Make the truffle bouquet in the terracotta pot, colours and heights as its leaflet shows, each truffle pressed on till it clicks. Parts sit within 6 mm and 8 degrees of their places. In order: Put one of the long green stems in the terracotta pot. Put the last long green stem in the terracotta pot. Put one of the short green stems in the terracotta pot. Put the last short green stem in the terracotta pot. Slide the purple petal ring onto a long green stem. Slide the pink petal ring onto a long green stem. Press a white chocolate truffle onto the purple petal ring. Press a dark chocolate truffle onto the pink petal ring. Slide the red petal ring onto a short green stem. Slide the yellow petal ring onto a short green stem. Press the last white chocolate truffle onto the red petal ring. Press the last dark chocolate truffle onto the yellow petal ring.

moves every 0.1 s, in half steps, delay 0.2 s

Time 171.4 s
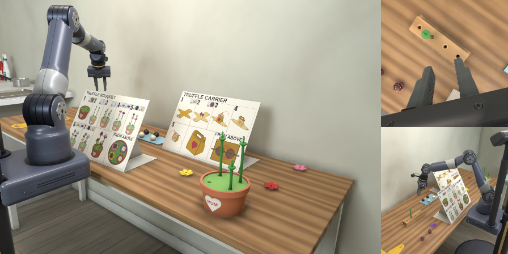C516 R384557641495595530598499519031e383476542

R474560536502492501500
R488548516
R496530503
hold
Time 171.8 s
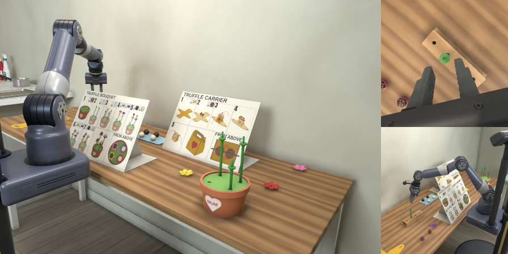C516 R375569655491595529596500529031e380488557

R501500498
hold
hold
hold
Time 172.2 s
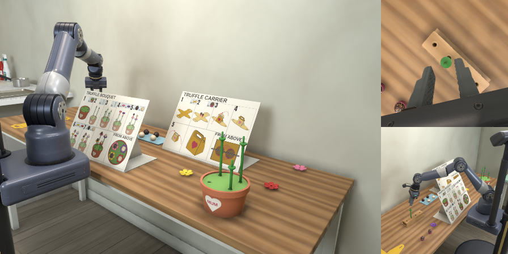C516 R374572655491595530596500529031e380489557

hold
R503498495
R503498493
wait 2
R499506497500496500500
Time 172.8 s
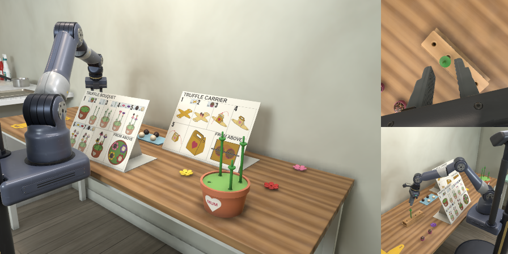C516 R375572654491595530596500528031e380488557

R497514496502492501500
R497528496502488501500
R496538498500486500500
R496540498501490498500
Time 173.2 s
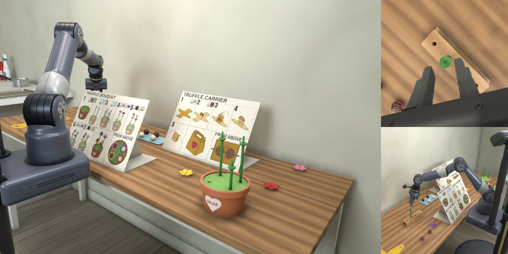C516 R374576654489595530594501534031e380489558

R497534496
R500524496500498500500
R501514498
R501506498
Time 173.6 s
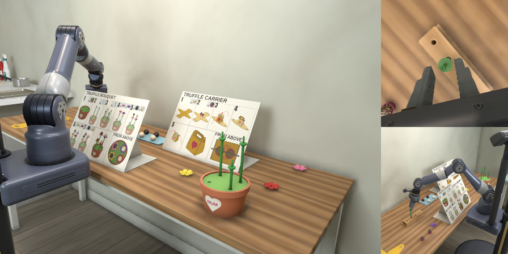C516 R374584654488595529592500538031e380492560

hold
hold
hold
R501498498502500501470
hold
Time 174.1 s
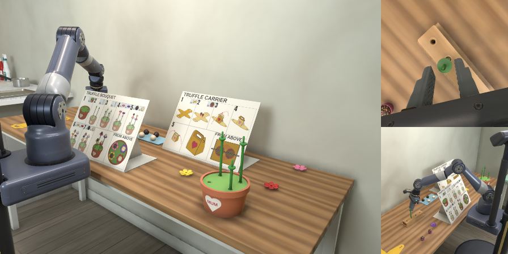C516 R374585654488595529592500539031e380492560

R502498496500500500500
hold
R499498497
hold
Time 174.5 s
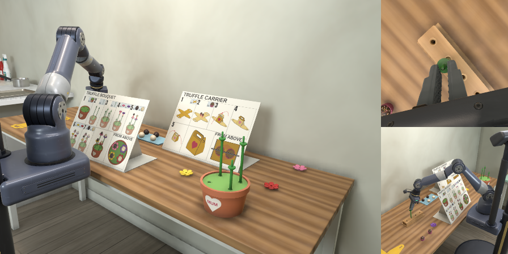C516 R374585654488595529592500539006e381492560

hold
hold
R501488498
R501474498
R501448498
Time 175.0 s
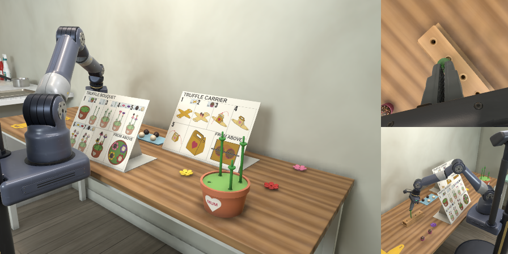C516 R374585654488595529592500539005e380492560

R502418496
R510404489500502500500
R525414476500506500500
R545432462500510500500
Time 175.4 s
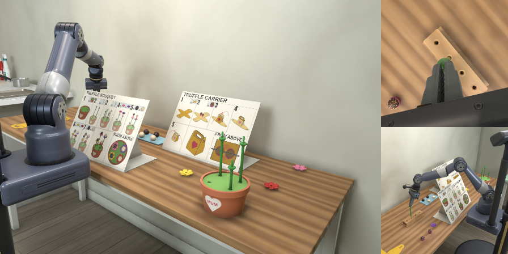C516 R374569654488595529592500538005e381487555

R563458446500514500500
R576478434500516500500
R581492428500518500500
R584498427498520499500
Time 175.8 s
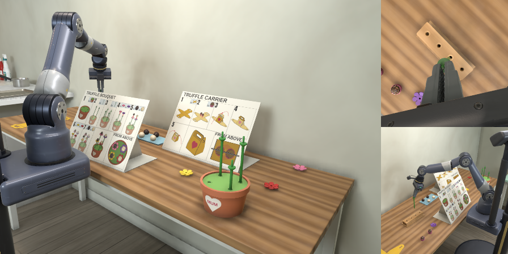C516 R387558643491595531596500529005e385478544

R581498428498518499500
R584498427500518500500
R584498425500520500500
R581498428498520499500
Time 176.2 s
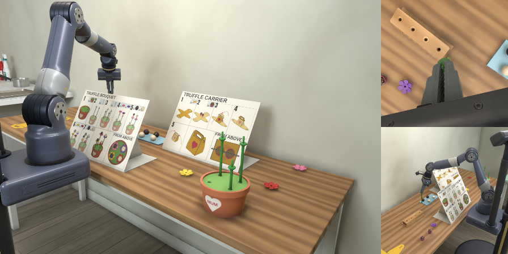C516 R405558627495595532599500515005e390471532

R583498429498518499500
R584500427500518500500
R584500427500520500500
R584498427499520497500
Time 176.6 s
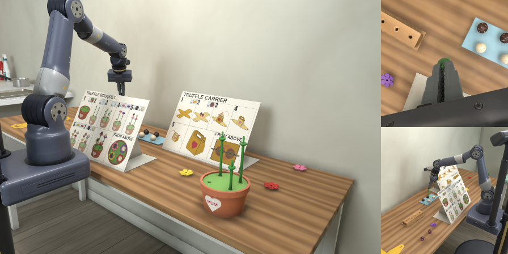C516 R423558612499595532600501501005e393467522

R583498429499518497500
R583500429498518499500
R583500429500518500500
R581498428500520500500
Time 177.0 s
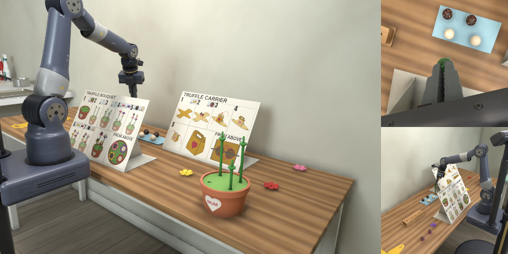C516 R442558596504595531599500486005e396465514

R579498427498520499500
R577500426498518499500
R575500423498518499500
R573500417501520498500
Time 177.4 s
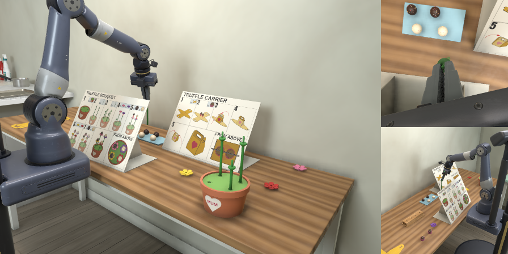C516 R459558580508595531596501472005e399465509

R568498417501520498500
R565498414498520499500
R563500410498520499500
R557500408498520499500
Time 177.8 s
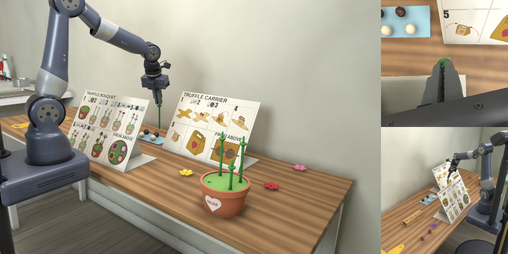C516 R475558561513595529591500458005e402465505

R553500403498520499500
R546500403500520500500
R543500401500518500500
R538498401498518499500
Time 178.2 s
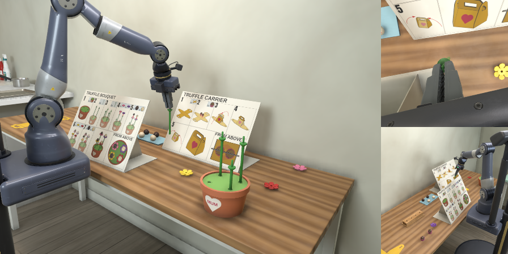C516 R487558540517595527583501445005e404465500

R537498400498520499500
R534500396498520499500
R532500396498518499500
R529500397500518500500
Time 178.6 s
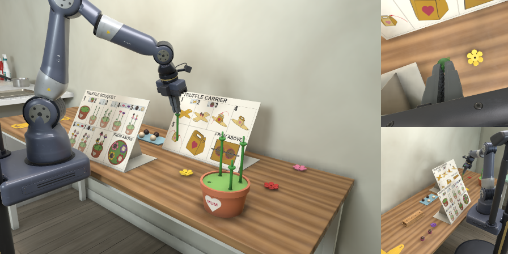C516 R495558517521595524574500433005e407465495

R530500395500520500500
R532498396498520499500
R531500397498518499500
R531500397498518499500
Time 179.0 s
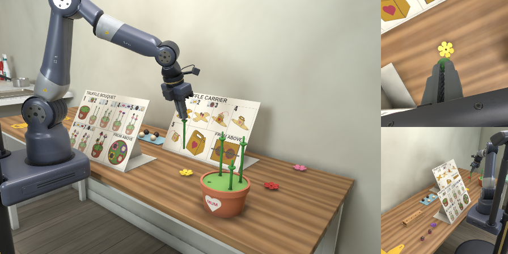C516 R501558494524595521564500423005e411466489

R532500396500520500500
R532498396500520500500
R531498397498518499500
R530500399498518499500
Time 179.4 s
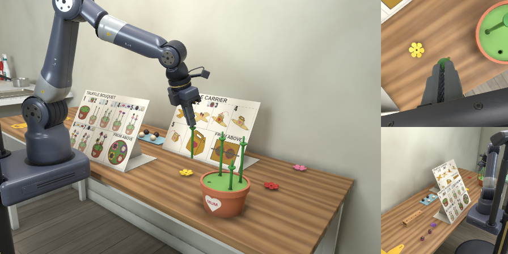C516 R508558471527595518552501415005e417469482

R528500400500518500500
R524498416498516499500
R516498443498510499500
R508500469498506499500
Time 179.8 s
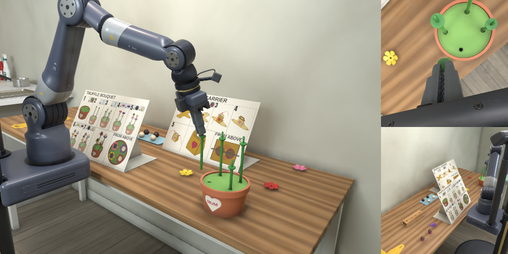C516 R514558450529595514541500409005e424474474

R503500488
hold
hold
hold
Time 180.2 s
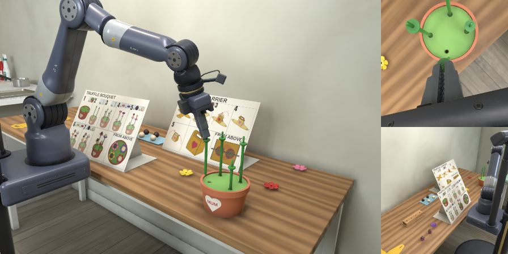C516 R516558445530595512539500408005e425475472

hold
hold
R496500505
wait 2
R500498500
hold
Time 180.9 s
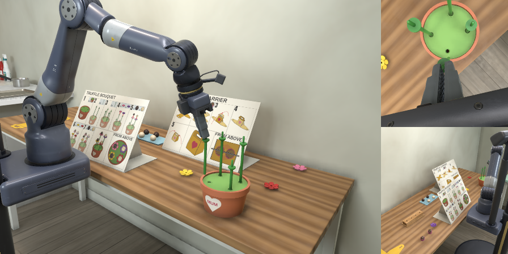C516 R515558446530595512539500408005e425475472

R503500504
R510506507
R516514508
R516520508
R512520508
R505522504
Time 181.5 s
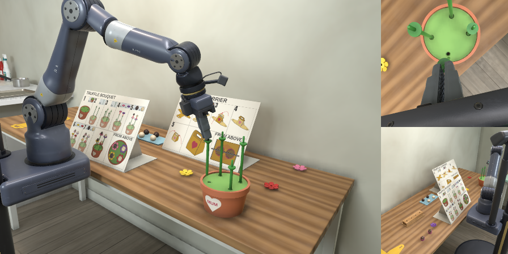C516 R518561447530595512539500408005e428477472

R499524502
R497528501
R497532501
R498538499
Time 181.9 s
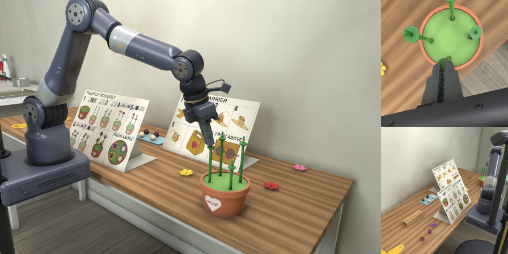C516 R519566448530595512539500408005e430478471

R498536499
R497526501
R499516502
R499508502
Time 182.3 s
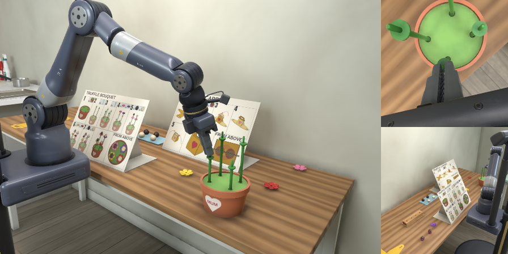C516 R519574448530595512539500408005e432480470

hold
hold
R497500501499500502515
hold
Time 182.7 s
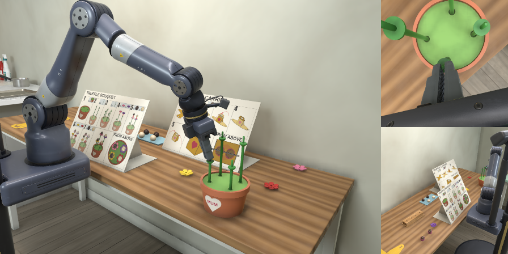C516 R519575448530595512539500408005e432480470

hold
R500498500
R498492499
R492480498
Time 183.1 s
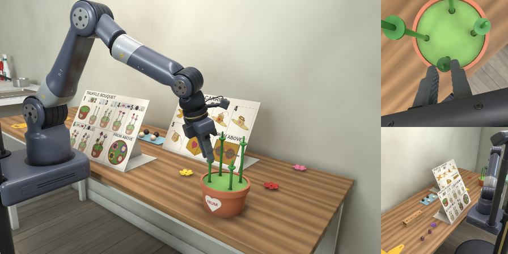C516 R519576448529595512539500408020e433481470

R485462499501500498540
R476444504500498500540
R468440520500496500540
R461454550500494500500
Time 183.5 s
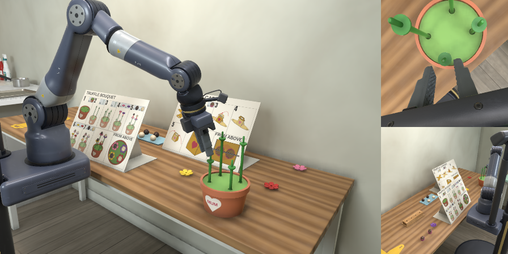C516 R516568448529595512539500408038e428477472

R458470573500490500500
R455478585499488502500
R459484580501490503500
R470488559502492501500
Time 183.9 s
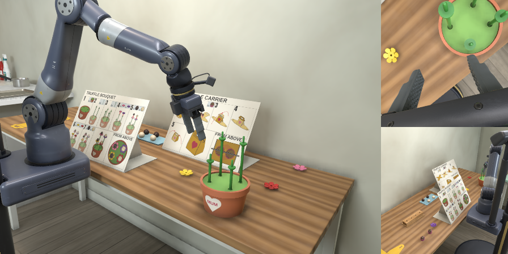C516 R507560462528595514545499411069e418470479

R482494533
R493498514500498500500
R498498504
hold
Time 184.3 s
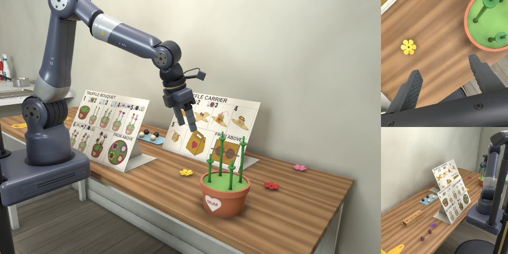C516 R503559471528595515548500413069e413467483

hold
R500500500
hold
R500500500
R500500500
hold
R500500500
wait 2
B500503500
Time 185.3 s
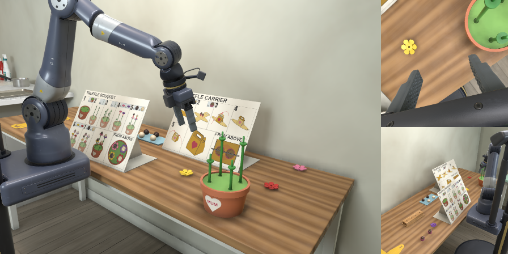C516 R503559470527595515549500413069e413468483

B500509500
B500516500
B500523500
B500530500
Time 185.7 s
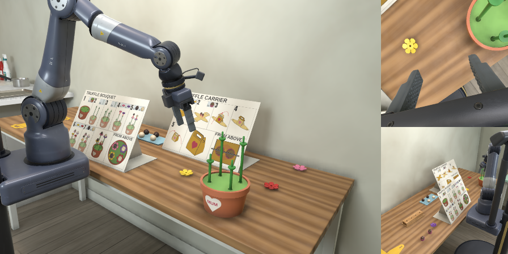C516 R501559473527595515549500413069e410468485

B500537500
B500544500
B500549499
B500554499
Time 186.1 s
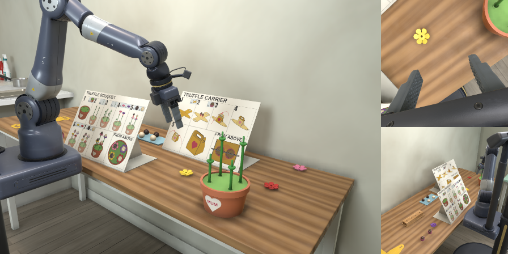C516 R490559481527595515549500413069e402468492

B500558500
B500562500
B500566500
B500569500
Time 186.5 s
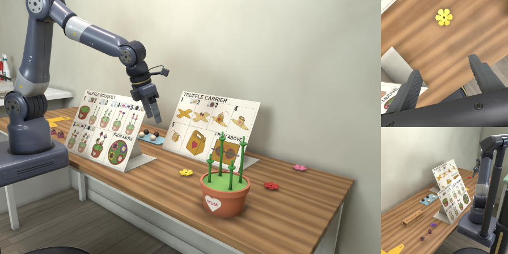C516 R469559498527595515548500413069e378468511

B500571499
B500570499
B500571500
B500570500
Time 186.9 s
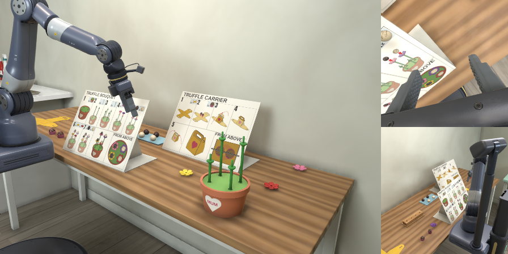C516 R445559518528595515548500412069e354468531

B501569499
B501567499
B500563500
B500559500
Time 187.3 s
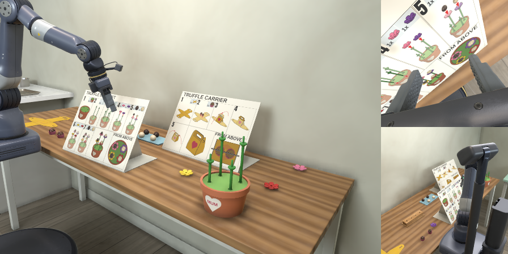C516 R421559538528595515548500412069e331468550

B500556500
B500551500
B500546500
B500540500
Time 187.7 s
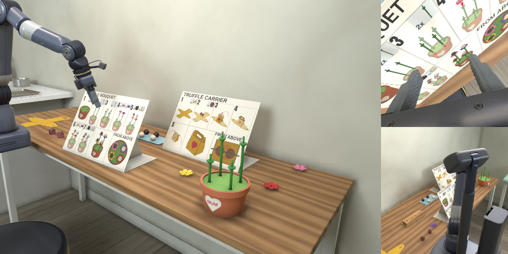C516 R404559551528595515548500412069e316468562

B500533500
B500526500
B500519500
B500512500
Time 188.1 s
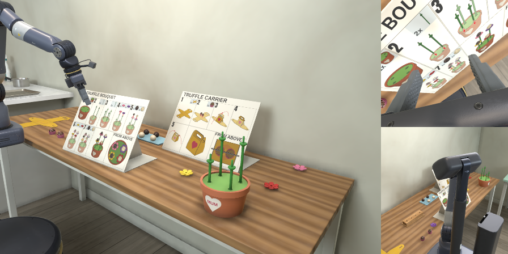C516 R390559563528595515548500412069e300468576

hold
hold
hold
hold
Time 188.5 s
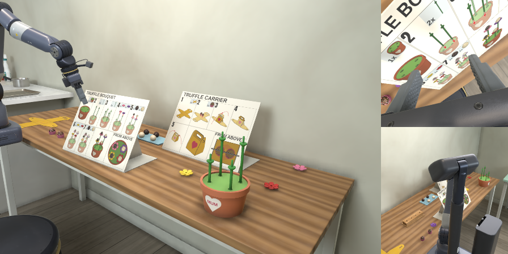C516 R388559565528595515548500412069e298468578

hold
R484502506500498500500
R465504514500496500500
R439508531500494500500
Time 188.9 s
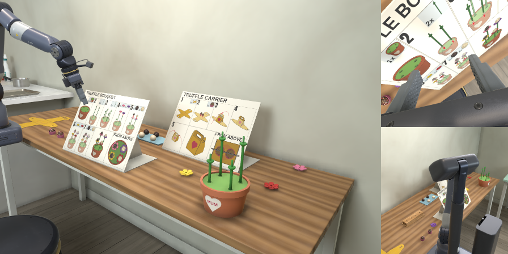C516 R387559565527595515549500413069e297467578

R421512545500490500500
R415514559499488502500
R419514568499488502500
R432514579500488500500
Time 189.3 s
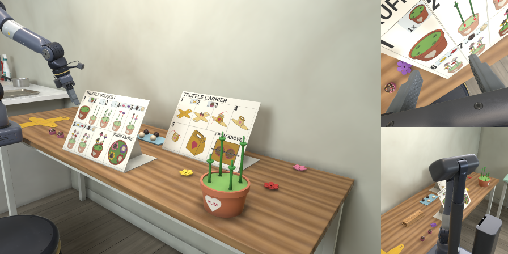C516 R372562574526595517555500416069e285463582

R445514589500488500500
R462522590499488502500
R475532586501490503500
R485554568501492503500
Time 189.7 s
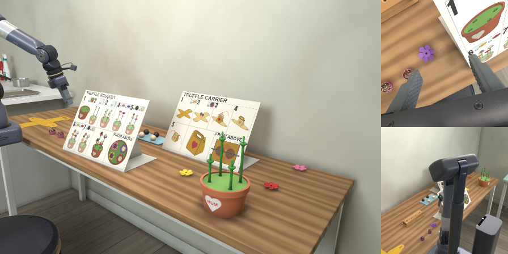C516 R359565593525595518562499422069e275462586

R491574553502494501500
R494586537
R496590522500498500500
R499588513
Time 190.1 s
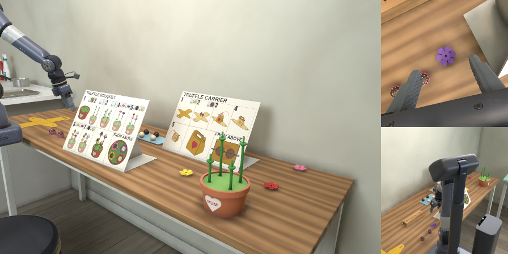C516 R357578605523595519565500424069e281463588

R498586508
R499566502
R498544499
R498520499
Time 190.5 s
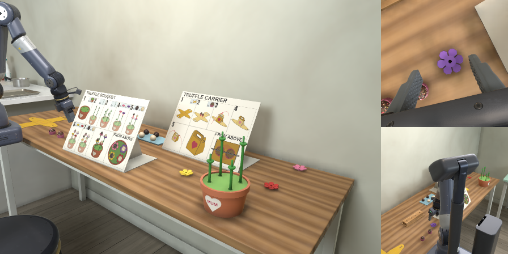C516 R357598608522595520566500425069e302469591

R500506500
hold
hold
R499508497
